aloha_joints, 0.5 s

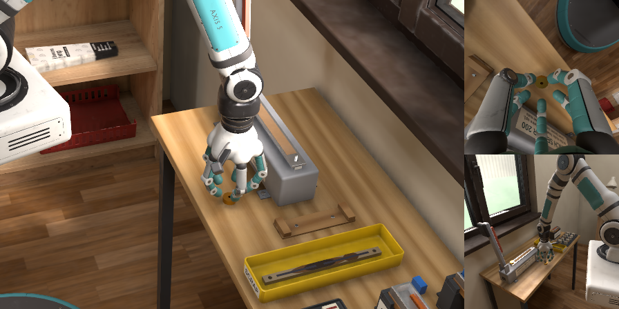R joints 28 37 120 -1 23 -96, 447 -203 46, 0 0 -100, 35 94 0, 42, tips 0 -29 146, 28 -9 146, 18 24 147, -17 24 147, -28 -9 146. Torso joints 679. Base. Camera -294 -1063 1051, 50 59 -63, 80 -60 7
[0.483, 0.640, 2.101, -0.010, 0.399, -1.682, 0.27, 0.000, -0.029, 0.146, 0.028, -0.009, 0.146, 0.018, 0.024, 0.147, -0.017, 0.024, 0.147, -0.028, -0.009, 0.146, 0.679, 0.000, 0.000, 0.000]

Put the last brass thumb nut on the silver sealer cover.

[0.485, 0.711, 2.080, 0.007, 0.349, -1.701, 0.18, 0.000, -0.021, 0.147, 0.021, -0.006, 0.147, 0.013, 0.018, 0.147, -0.013, 0.017, 0.147, -0.021, -0.007, 0.146, 0.679, 0.000, 0.000, 0.000]
